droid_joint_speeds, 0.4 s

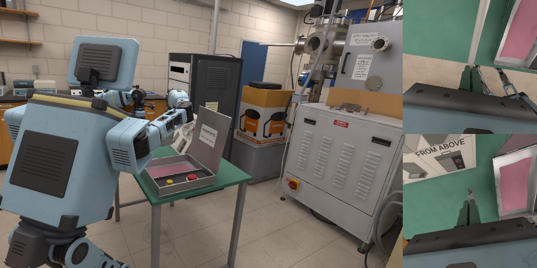R joints 130 18 -97 57 -77 96 -96, 632 -159 210, 0 0 -100, -71 -70 0, 2. L joints 123 9 -80 86 -83 102 -148, 480 -10 210, 1 0 -100, -72 -69 -1, 2. Torso joints 417. Base. Camera -681 -711 625, 92 25 -30, 28 -96 8

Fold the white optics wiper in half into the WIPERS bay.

[0.00, -0.01, 0.00, -0.01, 0.00, 0.00, 0.00, 0.95, 0.00, 0.00, 0.00, 0.00, 0.00, 0.00, 0.00, 0.95, 0.000, -0.143, -0.129, 0.000]
